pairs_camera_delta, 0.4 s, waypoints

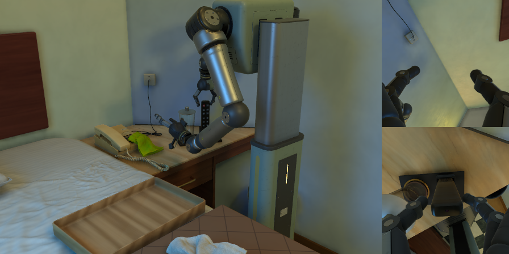R 77 -132 2164, -1 89 46, 97 -11 24, 55, tips 0 -37 145, 23 103 129, 0 35 147, -23 103 129. L -123 -40 1860, -59 -51 62, -63 -17 -75, 81, tips 0 50 145, 23 -102 129, 0 -48 147, -23 -101 131. Base. Camera 809, -1 -94 -34

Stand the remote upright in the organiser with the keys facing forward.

R: position x=+0 y=-11 z=-4 grip=+1 thumb thumb_x=+0 thumb_y=-1 thumb_z=+0 index index_x=+0 index_y=-1 index_z=+0 middle middle_x=+0 middle_y=+1 middle_z=+0 ring ring_x=+0 ring_y=+0 ring_z=+0 | L: grip=-1 thumb thumb_x=+0 thumb_y=-1 thumb_z=+0 index index_x=+0 index_y=+0 index_z=+0 middle middle_x=+0 middle_y=+0 middle_z=+0 ring ring_x=+0 ring_y=-2 ring_z=-2 | base forward=+0 left=+0 turn_left=+0.0
